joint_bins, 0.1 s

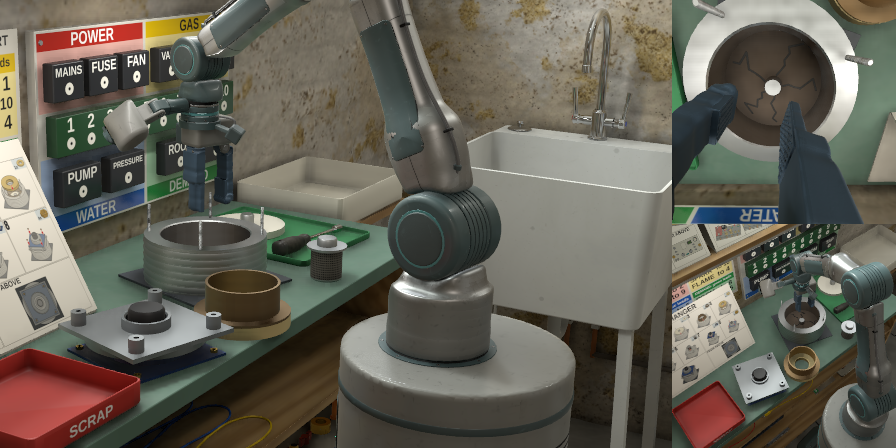R joints 18 19 106 0 55 4, 509 -158 144, 1 0 -100, 38 93 0, 44. Torso joints 75. Base. Camera -357 1470 632, 34 -90 -27, -93 -36 4

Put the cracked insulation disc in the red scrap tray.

128 133 131 128 121 128 126 128 128 128 128
